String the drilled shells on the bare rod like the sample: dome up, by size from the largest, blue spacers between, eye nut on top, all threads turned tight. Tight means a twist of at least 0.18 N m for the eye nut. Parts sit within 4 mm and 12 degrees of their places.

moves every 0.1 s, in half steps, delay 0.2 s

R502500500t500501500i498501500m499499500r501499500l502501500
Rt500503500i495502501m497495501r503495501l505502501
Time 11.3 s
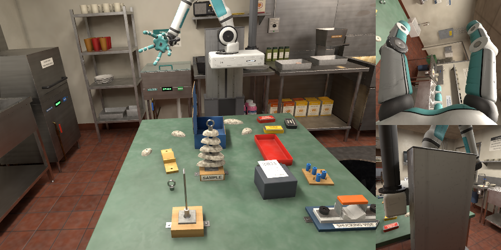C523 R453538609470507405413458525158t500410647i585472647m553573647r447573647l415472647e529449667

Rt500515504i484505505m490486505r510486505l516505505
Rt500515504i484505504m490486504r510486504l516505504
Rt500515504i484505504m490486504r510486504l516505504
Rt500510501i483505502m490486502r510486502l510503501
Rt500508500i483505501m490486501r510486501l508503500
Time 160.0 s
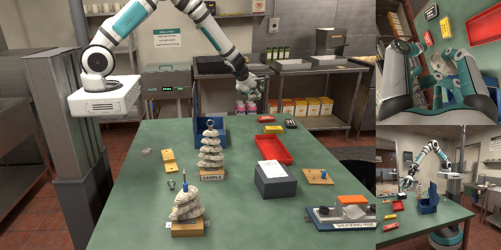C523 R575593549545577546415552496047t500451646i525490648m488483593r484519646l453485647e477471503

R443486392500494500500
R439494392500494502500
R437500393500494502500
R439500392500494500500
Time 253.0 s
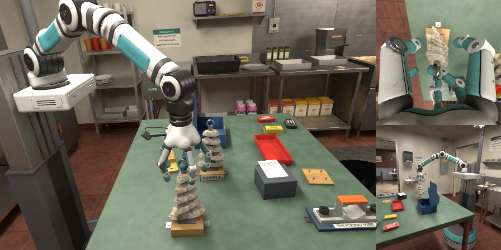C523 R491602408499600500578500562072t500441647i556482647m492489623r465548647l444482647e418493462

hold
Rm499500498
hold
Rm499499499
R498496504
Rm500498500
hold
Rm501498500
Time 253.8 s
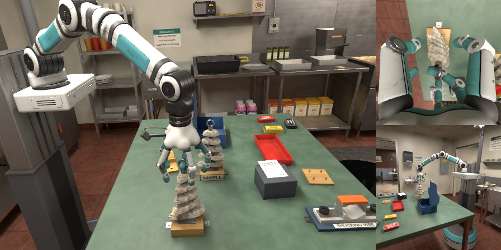C523 R491602407500600500578500562072t500441647i556482647m491489622r465548647l444482647e417494462

hold
R498496502500508500500m501499500
R498496502500524500500m500500499
R498498502500540500500m500501498
R496498502500552500500m499502498
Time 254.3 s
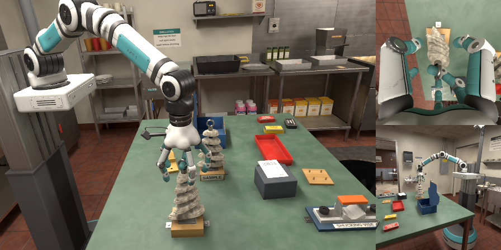C523 R491602407499600500581500558073t500441647i556482647m492488623r465548647l444482647e418494462

R496496502500564498500m499503498
R498496500500572498500
R498496500500576500500m500501500
R498496502500578500500m499498500
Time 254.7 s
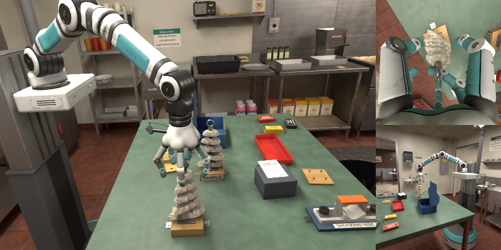C523 R491602407500600500598500518072t500441647i556482647m492490622r465548647l444482647e417493462

R498496502500578500500m499496500
R498496502500578500500m499493498
R498498502500578500500m499493498
R496498502500578500500m499494497
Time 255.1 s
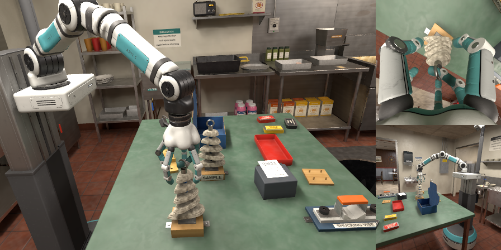C523 R491602407500600500592500460072t500441647i556482647m492489623r465548647l444482647e417493462

R496496502500578500500
R496496502500578498500m501501499
R498496502500580498500m502505501
R498496502500580500500m502507502
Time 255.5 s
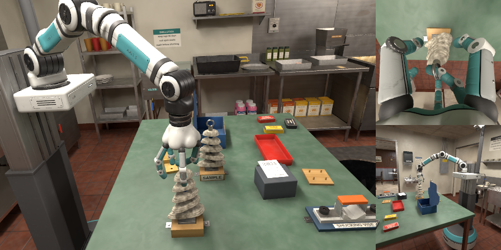C523 R491602407500600500554500416075t500441647i556482647m491485622r465548647l444482647e417493462

R498496502500578500500m502507502
R498498502500578500500m501506502
R496498502500574500500m500503502
R496498502500564498500m499499502
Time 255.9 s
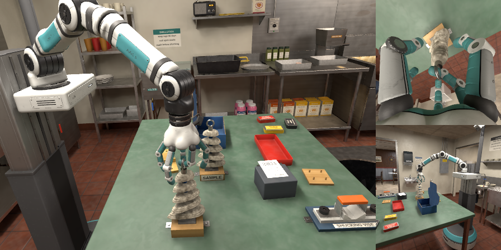C523 R491602407500600500497500400071t500441647i556482647m493491623r465548647l444482647e417493462

R498498500500552498500m498495499
R496498500500542500500m498493498
R496498502500528500500m499492498
Rm499493498
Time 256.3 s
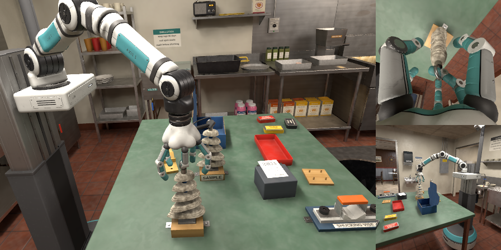C523 R491602407500600500454500411072t500441647i556482647m492490623r465548647l444482647e417493462

Rm499496498
Rm499500498
Rm500505501
R498496502500504500500m500508502
